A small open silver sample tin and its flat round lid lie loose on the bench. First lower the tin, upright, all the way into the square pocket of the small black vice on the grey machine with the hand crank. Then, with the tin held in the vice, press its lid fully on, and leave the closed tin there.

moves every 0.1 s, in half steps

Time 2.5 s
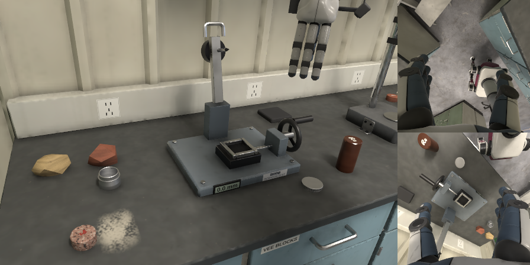C528 R564545421500600500463500407126t500425645i523574647m500574647r477574647e570431364 L445554264500600500537500593126t500576645i523426647m500426647r477426647e502464217

Rt500501500i500499500m500499500r500499500
R491500500t500509500i500491500m500491500r500491500
R479502498t500512500i500488500m500488500r500488500
R454504494t500511500i500489500m500489500r500489500
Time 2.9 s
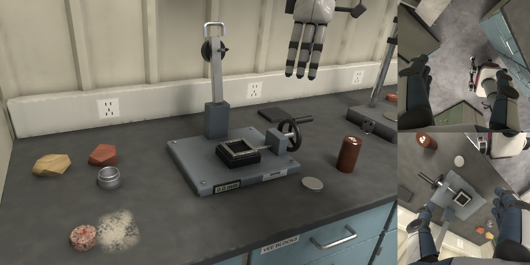C528 R561545421500600500462500407112t500434646i523564647m500564647r477564647e569432364 L445554264500600500537500593126t500576645i523426647m500426647r477426647e502464217

R430506491t500509499i500490499m500490499r500490499
R410506487t500507499i500489499m500489499r500489499
R396508487t500506500i500489500m500489500r500489500e464530483
R390508486t500506500i500489500m500489500r500489500e473524500
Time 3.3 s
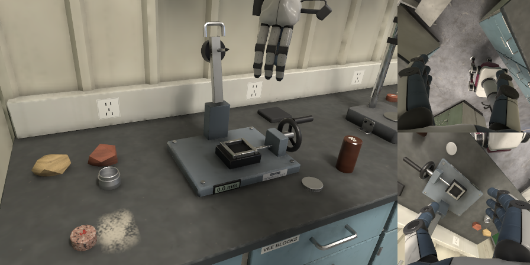C528 R542547419501600500462500407092t500441645i523552647m500552647r477552647e561438360 L445554264500600500537500593126t500576645i523426647m500426647r477426647e502464217

R390508486t500507500i500494500m500494500r500494500e474522507
R392508487t500508500i500495500m500495500r500495500e476522512
R390508486t500509500i500498500m500498500r500498500e472528515
R389508488t500503500i500496500m500496500r500496500e474530520
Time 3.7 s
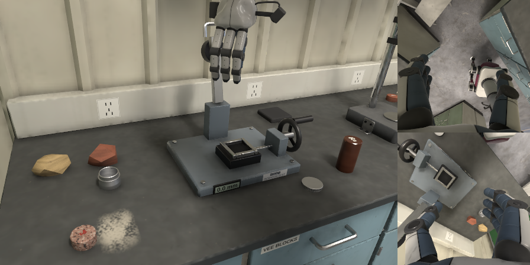C528 R519548416501600500463500407079t500449645i523546647m500546647r477546647e555444361 L445554264500600500537500593126t500576645i523426647m500426647r477426647e502464217

R389508488t500514500i500490500m500490500r500490500e467538517
R392508487t500502500i500499500m500499500r500499500e462548512
R390510486t500512499i500496500m500496500r500496500e460556508
R390510486t500498499i500505500m500505500r500505500e461558518
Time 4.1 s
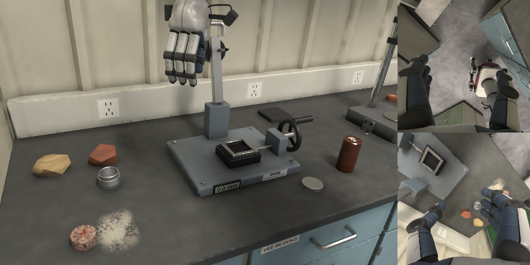C528 R499550413501600500462500407069t500455645i523541647m500541647r477541647e548454364 L445554264500600500537500593126t500576645i523426647m500426647r477426647e502464217

R389508488e462562525
R391508489
R393508490
R402508490
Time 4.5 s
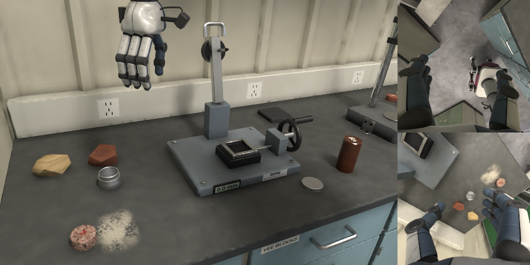C528 R474552411501600500462501407074t500453645i523545647m500545647r477545647e539469369 L445554264500600500537500593126t500576645i523426647m500426647r477426647e502464217

R417508491
R437506495
R458502499
R476502499
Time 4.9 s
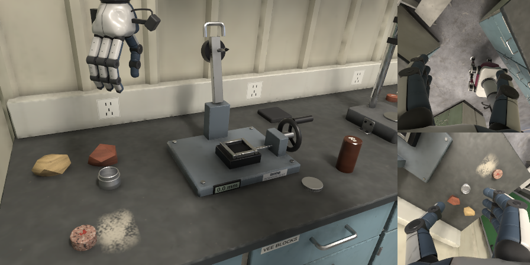C528 R463553409501600500462500407074t500453645i523545647m500545647r477545647e535487378 L445554264500600500537500593126t500576645i523426647m500426647r477426647e502464217

hold
R498500499
hold
hold
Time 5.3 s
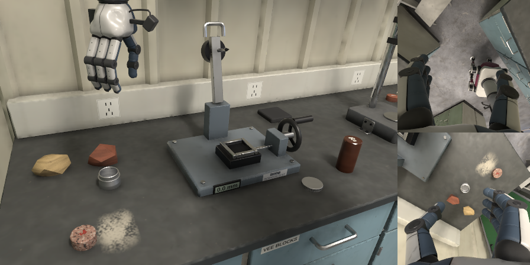C528 R462553409500600500462500407074t500453645i523545647m500545647r477545647e535490380 L445554264500600500537500593126t500576645i523426647m500426647r477426647e502464217

hold
R500506500e499508497 L500506500e500512496
R500516500e499518497 L500516500e498528490
R498528499e499528497 L500528500e497542487
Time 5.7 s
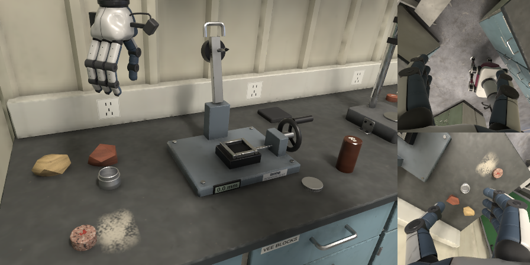C528 R462555409500600500462500407074t500453645i523545647m500545647r477545647e535491379 L445556264500600500537500593126t500576645i523426647m500426647r477426647e501467216

R498538499e498534499 L500538500e497548489
R500548500e499540497 L500550500e496554491
R500554500e497542496 L500554500e495558493
R498554499e496540495 L498552499e495556493
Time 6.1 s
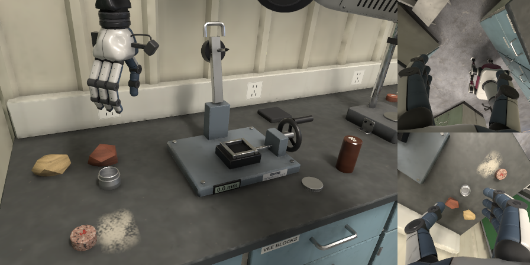C528 R462565409500600500462500407074t500453645i523545647m500545647r477545647e535499379 L445567264500600500537500593126t500576645i523426647m500426647r477426647e500478214

R498548499e494536495 L498548499e495552493
R500542500e495530493 L500542500e496546495
R502546501e493532492 L500546500e494550495
R502544501e493528492 L500542500499500497500e494548495
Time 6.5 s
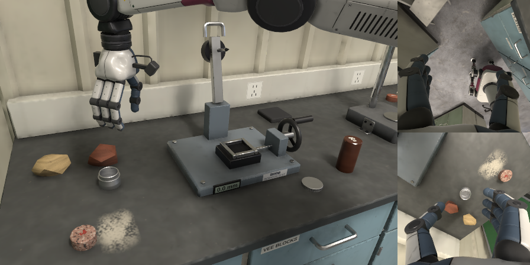C528 R462575409500600500462500407074t500453645i523545647m500545647r477545647e533506377 L445576264500600500537500593126t500576645i523426647m500426647r477426647e499488213

R500536500500500500500e492522494 L500536500e496542495
R500540500e490524493 L500538500e495542497
R500544500500500500500e488526492 L500542500e494544495
R497540501e488522492 L497540501e493542492
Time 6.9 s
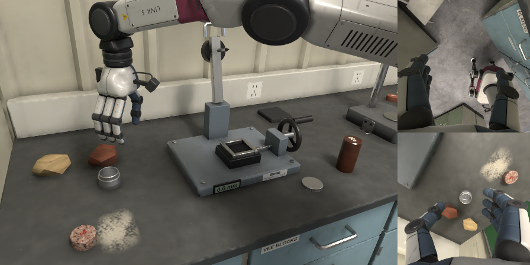C528 R461584409501600500462500407074t500453645i523545647m500545647r477545647e532511375 L445584264501600500537500593126t500576645i523426647m500426647r477426647e498497212

R498536499e488520492 L500538500e494540495
R501532498499500497500e488516492 L502532501e494534495
R500542500e485522490 L500538500e492542494
R499570502497500496500e478542495 L500548500e488552489
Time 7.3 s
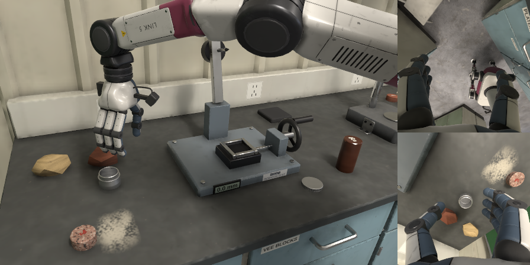C528 R461590409502600499463500407074t500453645i523545647m500545647r477545647e529515374 L445591264501600500537500593126t500576645i523426647m500426647r477426647e496505211

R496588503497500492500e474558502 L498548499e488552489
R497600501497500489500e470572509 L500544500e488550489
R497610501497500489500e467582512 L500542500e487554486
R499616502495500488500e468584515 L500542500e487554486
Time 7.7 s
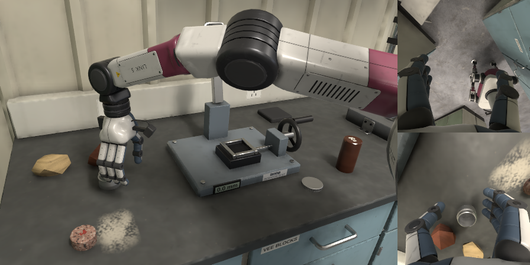C528 R461614409509600496463500407074t500453645i523545647m500545647r477545647e523530375 L445602264501600500537500593126t500576645i523426647m500426647r477426647e494516208

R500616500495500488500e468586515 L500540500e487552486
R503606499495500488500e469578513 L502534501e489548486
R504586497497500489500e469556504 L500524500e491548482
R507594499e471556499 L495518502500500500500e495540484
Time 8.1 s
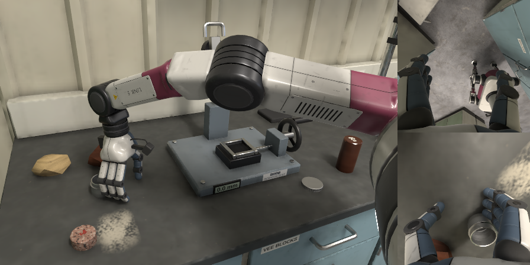C528 R460624409512599493463498407075t500452644i523545647m500545646r477545643e518540377 L446604263499600501537500593126t500576645i523426647m500426647r477426647e492525204

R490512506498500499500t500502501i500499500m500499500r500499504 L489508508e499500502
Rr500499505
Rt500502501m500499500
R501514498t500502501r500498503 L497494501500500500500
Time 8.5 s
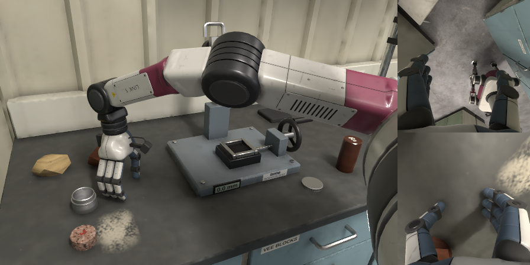C528 R459623410510599493463497407073t500454645i523545647m500544646r477545647e518539377 L445608263501600500537500593126t500576645i523426647m500426647r477426647e492526204

Rt500502501
Rt500501500r500498502
R504508497503500495500
R502496496505500496500t500499500
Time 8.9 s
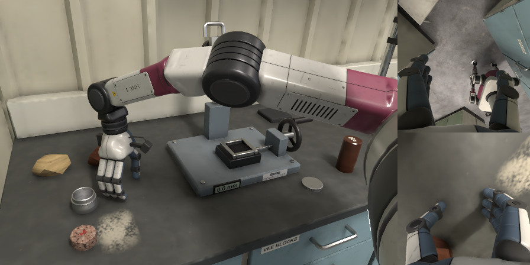C528 R459623410510599493463497407071t500455645i523544647m500544646r477545648e518538377 L445607264501600500537500593126t500576645i523426647m500426647r477426647e492525205

R498470495505500498500t500499500
R492444489506500501500r500498500e509462491
R477430475504500505500r500500498e511462497
R458438458504500505500e507482499
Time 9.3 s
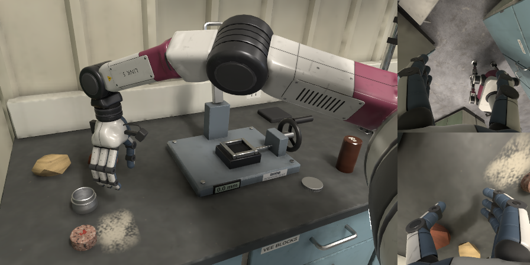C528 R456611406508600496463499407072t500455645i523544647m500544646r477542648e519532375 L446607264501600500537500593126t500576645i523426647m500426647r477426647e492525205

R443466444506500505500e496510498
R435490438506500505500e489540499
R443506441504500506500r500501500e486558502
R452514453502500505500 L500502500
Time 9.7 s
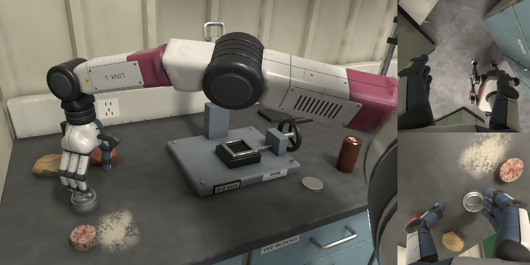C528 R443609394504600500463501407072t500455645i523544647m500544646r477543647e518538375 L445607264501600500537500593126t500576645i523426647m500426647r477426647e492525205

R466514469503500504500
R481516479
R490510488
R496506495499500502500
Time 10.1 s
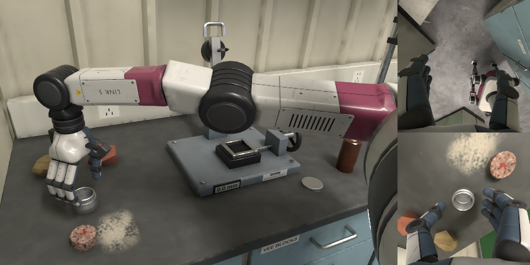C528 R440611391503600501463502407072t500455645i523544647m500544646r477544647e516550377 L445607264501600500537500593126t500576645i523426647m500426647r477426647e492525205

hold
hold
hold
hold
hold
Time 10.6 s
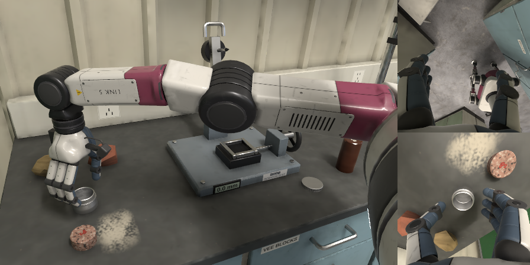C528 R440611391502600501463502407072t500455645i523544647m500544646r477544647e516550376 L445607264501600500537500593126t500576645i523426647m500426647r477426647e492525205

R502502501
hold
R500502500
hold
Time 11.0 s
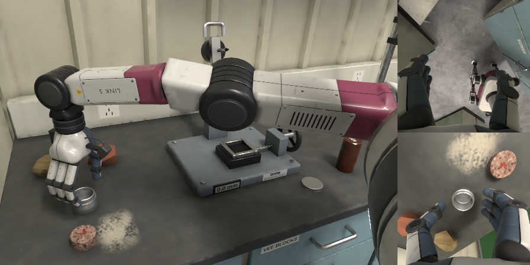C528 R440611391502600501463502407072t500455645i523544647m500544646r477544647e516549376 L445607264501600500537500593126t500576645i523426647m500426647r477426647e492525205

hold
hold
R497508501t500505500i500495500m500495500r500495500
R494518504499500502500
